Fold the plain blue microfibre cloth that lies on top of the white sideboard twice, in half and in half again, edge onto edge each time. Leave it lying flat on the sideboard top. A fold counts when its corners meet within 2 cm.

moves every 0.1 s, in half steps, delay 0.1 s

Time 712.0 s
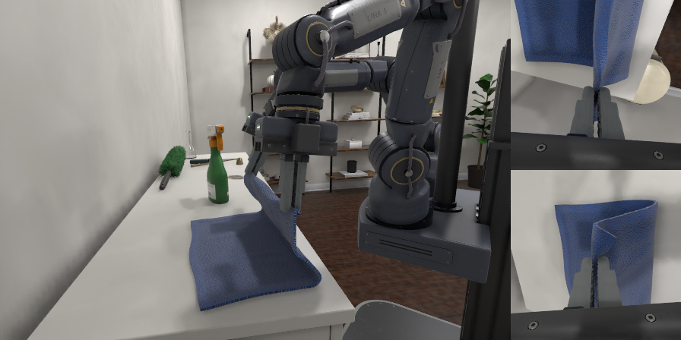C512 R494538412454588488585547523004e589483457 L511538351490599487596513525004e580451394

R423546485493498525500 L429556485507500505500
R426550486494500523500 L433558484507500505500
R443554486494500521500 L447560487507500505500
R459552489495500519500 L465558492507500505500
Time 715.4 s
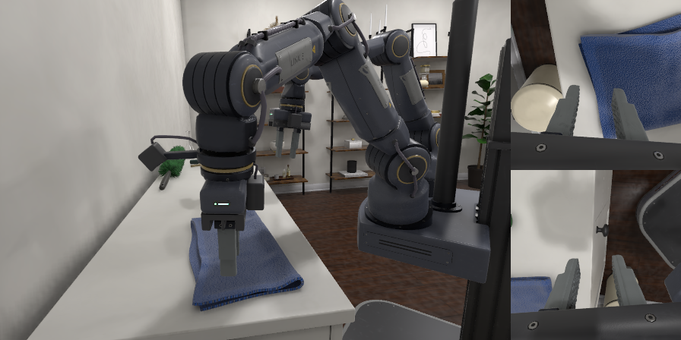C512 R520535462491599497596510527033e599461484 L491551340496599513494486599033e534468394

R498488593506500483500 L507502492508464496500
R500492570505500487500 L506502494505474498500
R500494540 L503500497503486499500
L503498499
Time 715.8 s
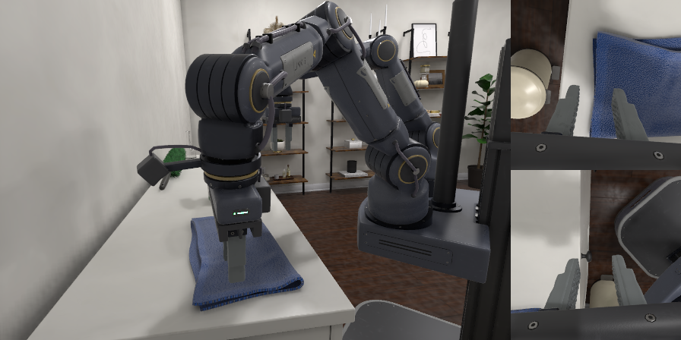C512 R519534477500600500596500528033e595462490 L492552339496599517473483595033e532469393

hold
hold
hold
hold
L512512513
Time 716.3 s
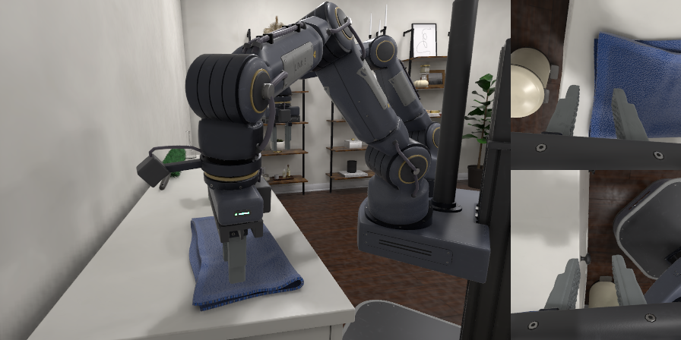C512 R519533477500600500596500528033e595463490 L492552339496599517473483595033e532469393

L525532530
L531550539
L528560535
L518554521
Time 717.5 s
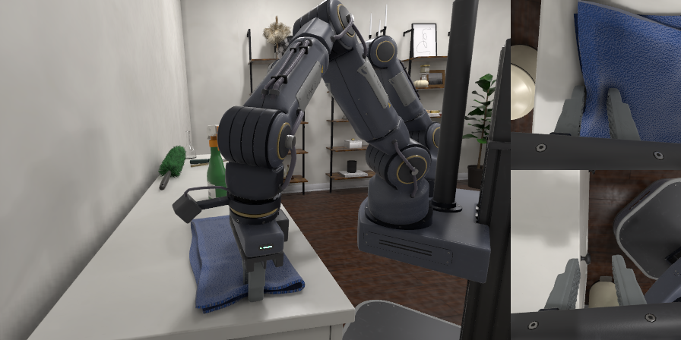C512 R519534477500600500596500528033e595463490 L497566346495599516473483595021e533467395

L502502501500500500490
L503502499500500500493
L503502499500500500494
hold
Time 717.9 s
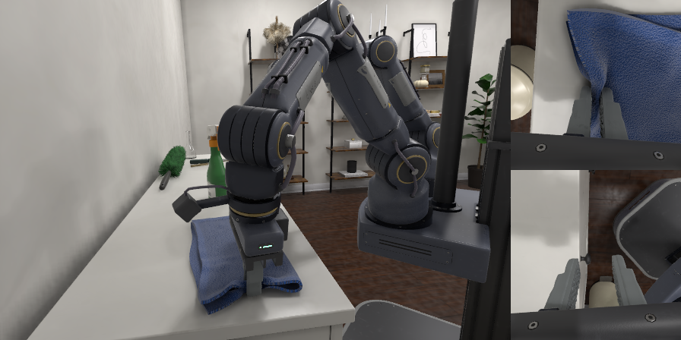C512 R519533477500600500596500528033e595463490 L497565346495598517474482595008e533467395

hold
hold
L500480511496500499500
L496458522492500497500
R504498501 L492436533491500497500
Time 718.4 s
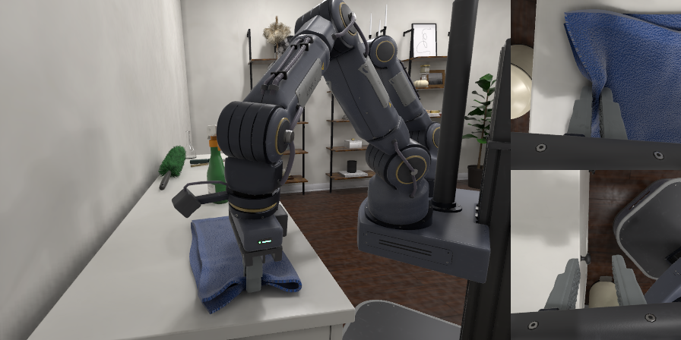C512 R519534477500600500596500528033e595463490 L497562348496599515473484595007e536465397

L491420542491500497500
L491414548491500497500
L489420554490498498500
L485430565488500498500
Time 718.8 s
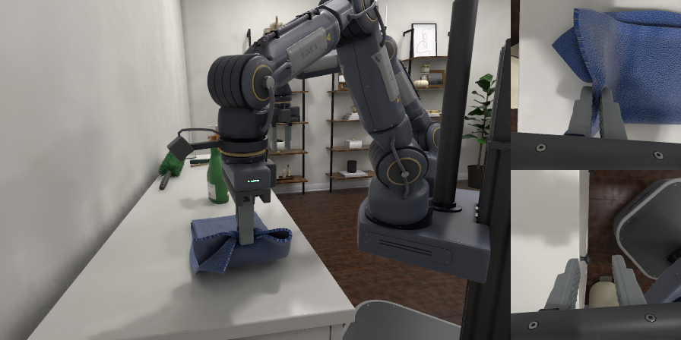C512 R519533477500600500596500528033e595463490 L494546358498600508473492596007e550456401

L482442574489500496500
L480456578491500497500
L482470572492500497500
L484478569492500497500
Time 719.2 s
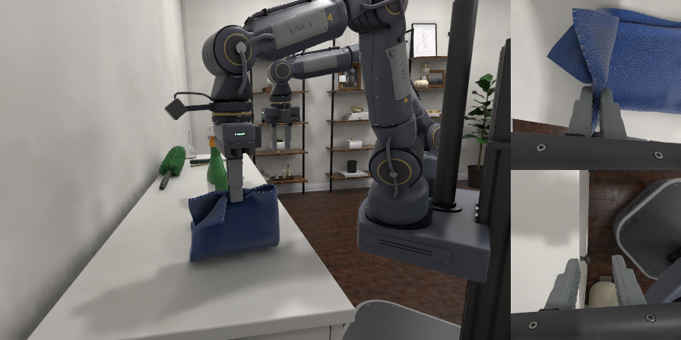C512 R519534477500600500596500528033e595463490 L490537371500600502473498596007e558453400

L488482557492500497500
L494488534
hold
L504498501
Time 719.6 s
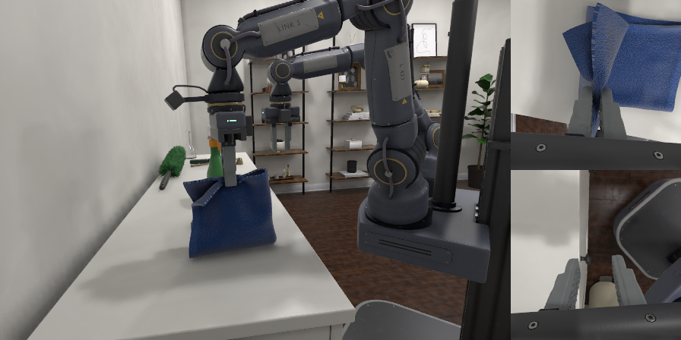C512 R519534477500600500596500528033e595463490 L488534380501600497473503596007e560453400

hold
hold
hold
hold
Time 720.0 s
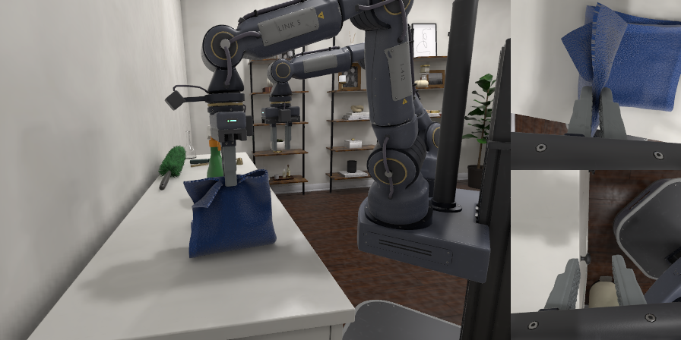C512 R519533477500600500596500528033e595463490 L488534380501600498473502596007e560453400

hold
hold
hold
hold
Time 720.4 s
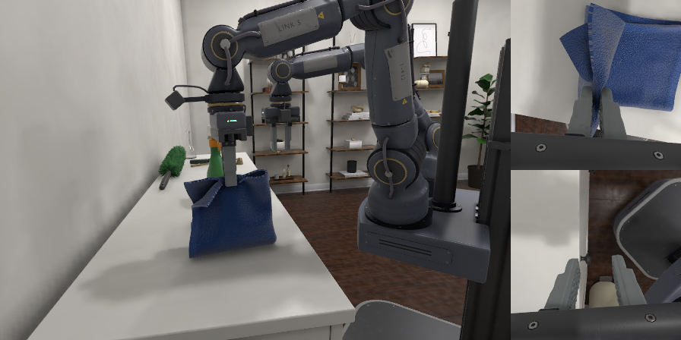C512 R519533477500600500596500528033e595463490 L488534380501600498473502596007e560453400

hold
hold
hold
hold
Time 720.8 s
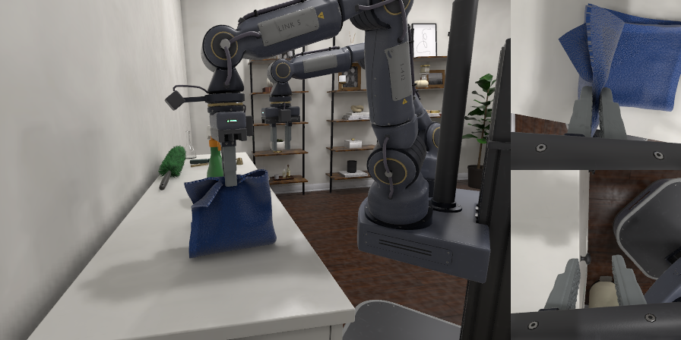C512 R519533477500600500596500528033e595463490 L488534380501600498473502596007e560453400

hold
L498510518496500499500
L493522538494500500500
L488530555490500498500
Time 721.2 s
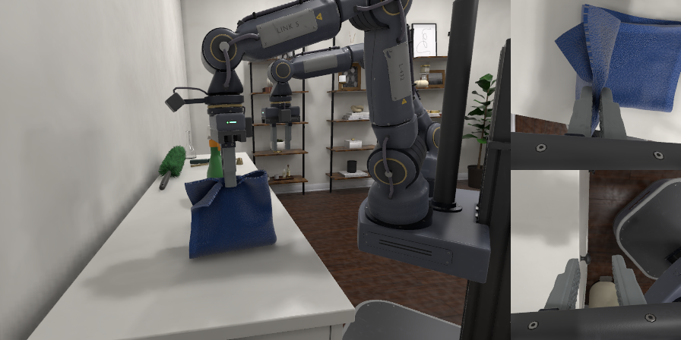C512 R519533477500600500596500528033e595463490 L487537384502600496473504596007e559453401

L489532560490500498500
L486536567490500498500
L487538565490500498500
L489544560489500496500
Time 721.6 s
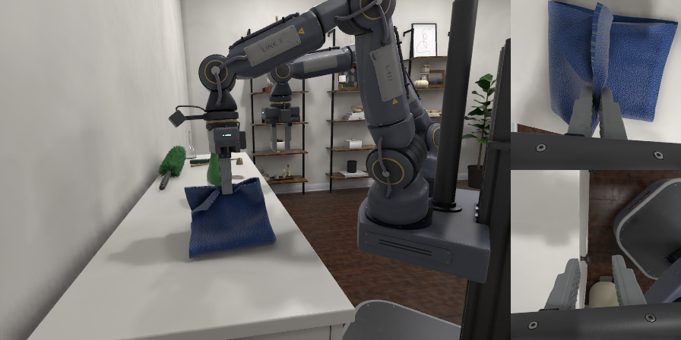C512 R519534477500600500596500528033e595463490 L483544397503599489473512596007e553454408

L489548554491500497500
L491550542492500499500e461514554
L494548528492500499500
L498540518494500500500
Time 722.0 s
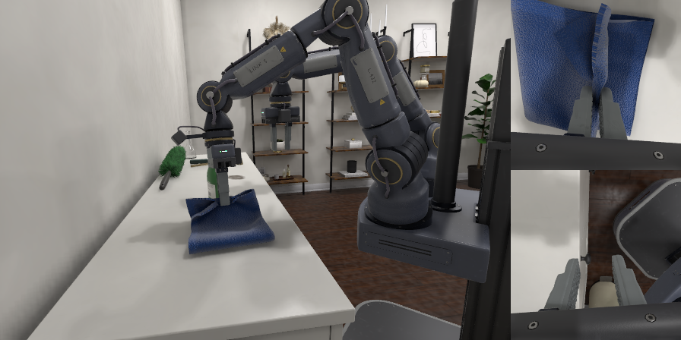C512 R519533477500600500596500528033e595463490 L481555406505598482473519595007e545456418

L500528513496500501532
L502514505
hold
hold
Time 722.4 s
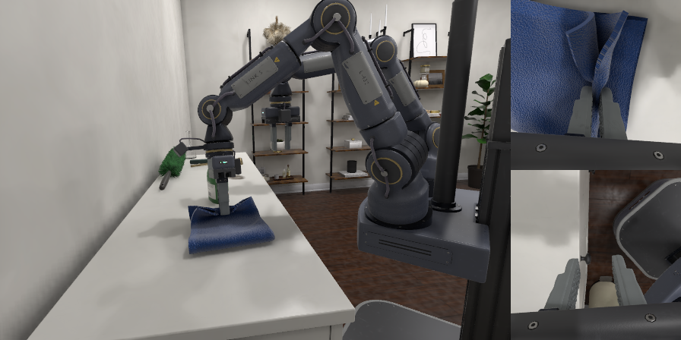C512 R519533477500600500596500528033e595462490 L480559407505598480473520594011e543458421

hold
hold
L501494503
L498476510
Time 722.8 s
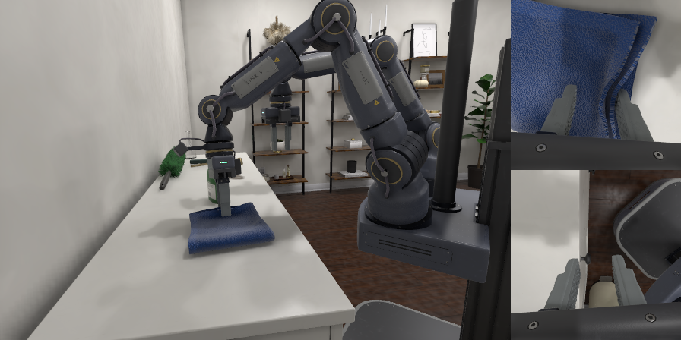C512 R519533477500600500596500528033e595463490 L481559407505598480473520594039e543458421

L500456517500500500540
L512448509506500502540
L532456493512500502540
L558476476516500504540
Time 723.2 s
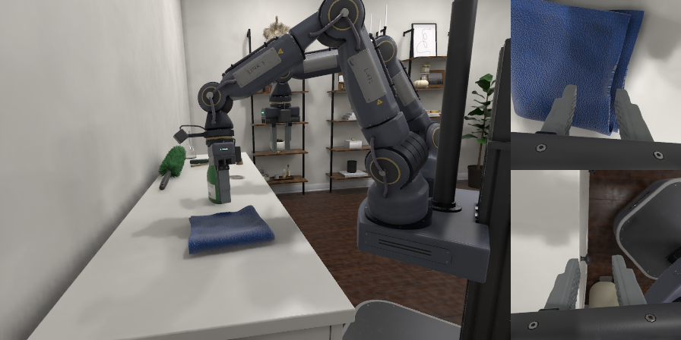C512 R519534477500600500596500528033e595463490 L483550409504599484473516595039e549454416

L575500468516500504540
L572524471516500504540
L556542480516500504540
L531552492512500502531
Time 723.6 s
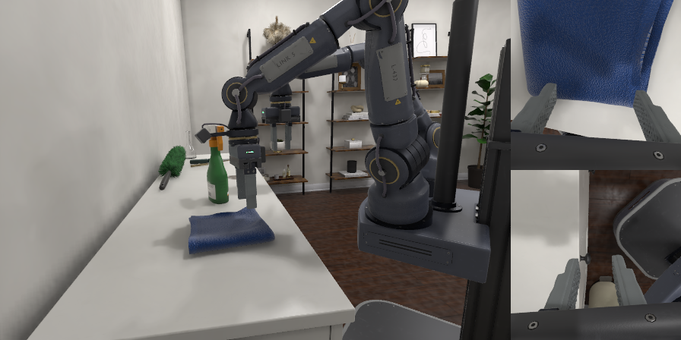C512 R519533477500600500596500528033e595463490 L495553404502600494473506596086e559452403

L513552498509500503500
L504538501506500502500
L503520499
L503508499
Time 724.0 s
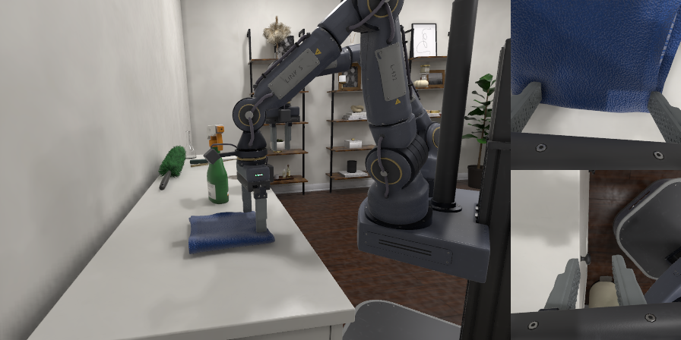C512 R519534477500600500596500528033e595463490 L497562403500600500473500596110e558453404

hold
L502500501
hold
L502496501
L502474501
L502448501
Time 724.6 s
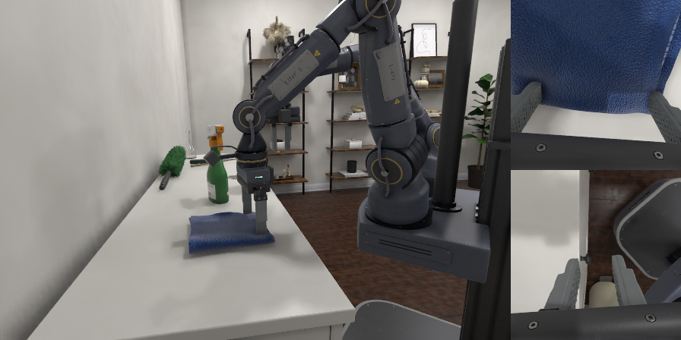C512 R519534477500600500596500528033e595463490 L497562403500600500473500596110e558453403

L503420503
L502404507
L500400511
L499410515
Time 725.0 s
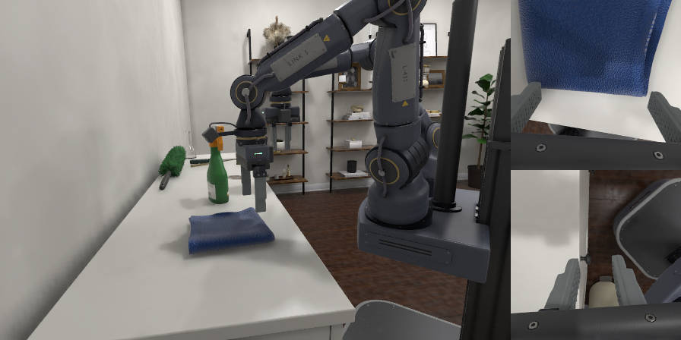C512 R519533477500600500596500528033e595463490 L497546404500600500473500596110e568453392

L499422515
L499436515
L499460508
hold
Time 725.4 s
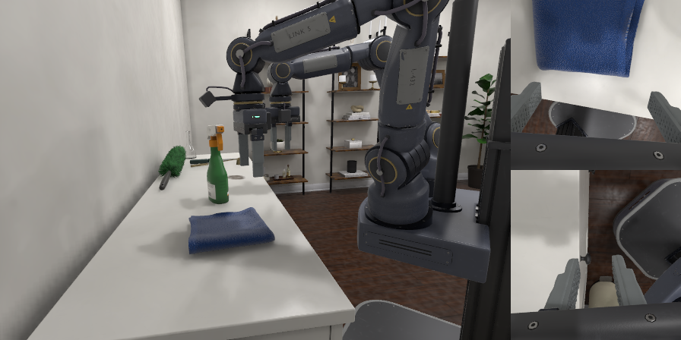C512 R519534477500600500596500528033e595463490 L496531406500600500473500596110e571454389

hold
hold
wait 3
L504498499
hold
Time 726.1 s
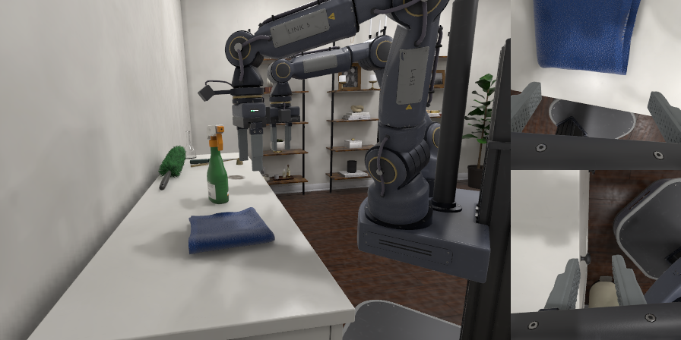C512 R519534477500600500596500528033e595463490 L496531407500600500473500596110e570454389

hold
hold
hold
hold
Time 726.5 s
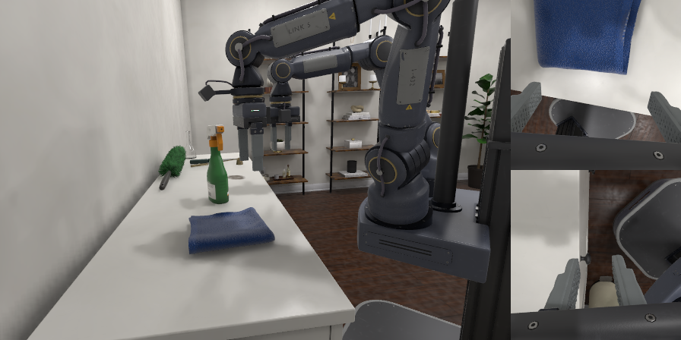C512 R519533477500600500596500528033e595463490 L496531407500600500473500596110e571454389

hold
hold
hold
hold
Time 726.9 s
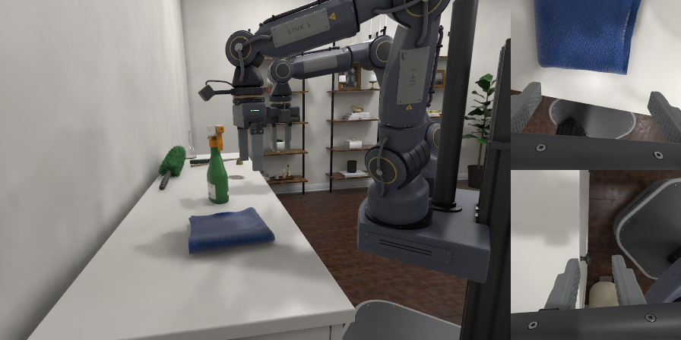C512 R519533477500600500596500528033e595463490 L496531407500600500473500596110e571454389

hold
hold
hold
hold
